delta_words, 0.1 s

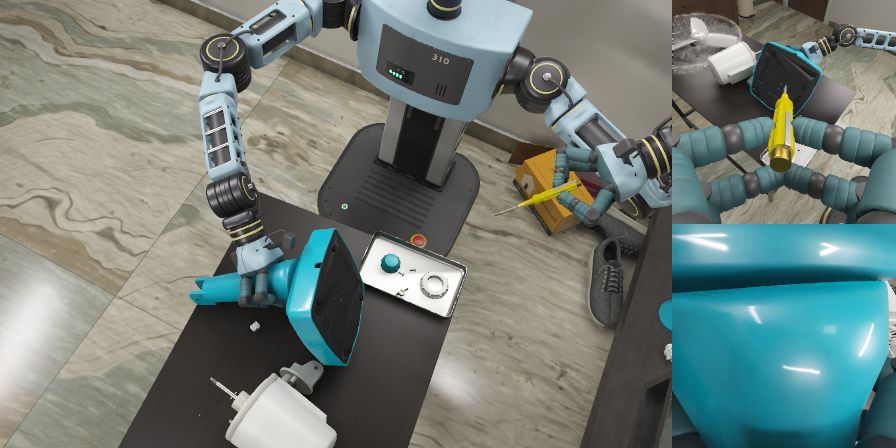R -45 1076 399, 40 53 -75, -49 -57 -66, 17, tips 19 -19 109, 19 15 109, -19 12 106, -19 -9 106. L 364 808 483, -86 48 -20, -26 -6 96, 6, tips 19 10 107, 19 -12 107, -19 -5 108, -19 5 108. Camera 1157, 4 88 47, 100 -5 0

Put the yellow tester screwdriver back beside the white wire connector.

R up 3 away 1 tipright 1 close 15t500510493i500486489m500488488r500513487 L right 0 close 6t500487490i497519482m500520480r500480480
